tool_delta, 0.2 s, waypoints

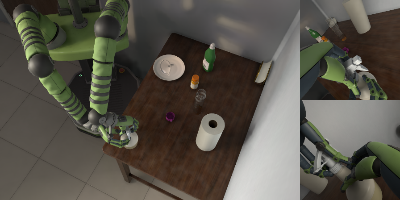R -150 1380 572, 96 27 9, 11 -6 -99, 36, tips 16 14 147, 22 64 145, 7 66 144. L -147 1334 571, 1 100 1, -93 1 -37, 43, tips 15 -4 145, 23 -63 144, 6 -61 144. Camera 1487, -2 87 49, 100 3 0

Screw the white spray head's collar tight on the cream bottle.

R499500500500500501485t504532499i497474489m500489496 L500500500499501519457t502465502i496523491m499510495
